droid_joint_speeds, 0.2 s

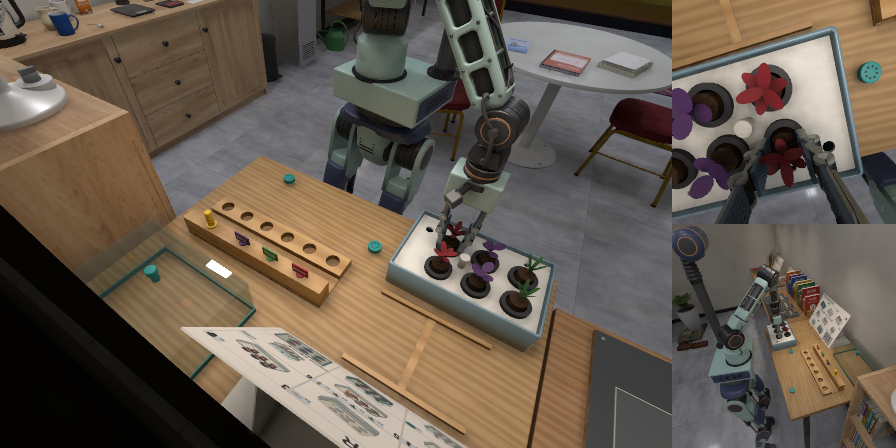R joints -32 47 34 109 -43 37 85, 269 398 95, 0 0 -100, 14 -99 0, 37. Torso joints 444. Camera 812 505 644, -53 -43 -73, -65 76 3

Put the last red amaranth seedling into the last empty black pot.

[0.00, 0.00, 0.00, 0.00, 0.00, 0.00, 0.00, 0.60, 0.000]
